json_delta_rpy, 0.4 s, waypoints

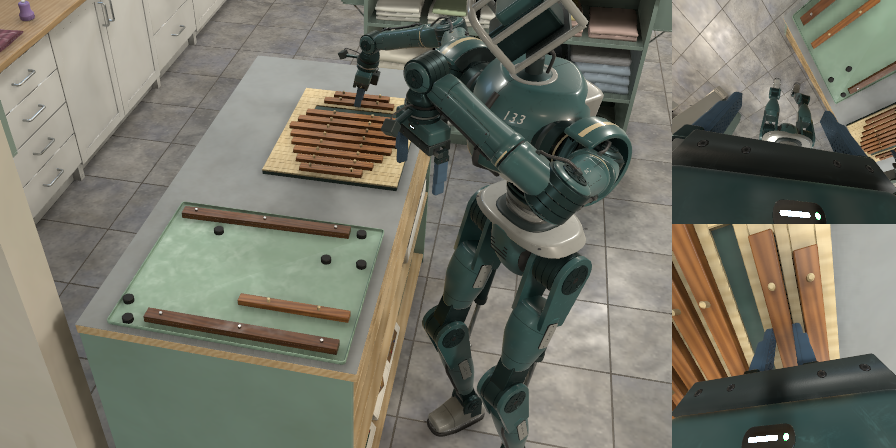R 2 -774 34, 14 -13 -98, -68 -74 0, 25. L 398 123 446, 0 0 -100, 0 -100 0, 110. Base. Camera 1110 1102 1297, -37 -68 -63, -87 49 -1

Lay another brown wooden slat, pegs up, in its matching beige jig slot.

{"right": {"position": {"x": 0.2, "y": 0.0, "z": -0.9}, "grip": 0.36}, "left": {"position": {"x": -0.2, "y": -0.3, "z": 0.2}}, "base": {"forward": 0.0, "left": 0.1, "turn_left": 0.0}}
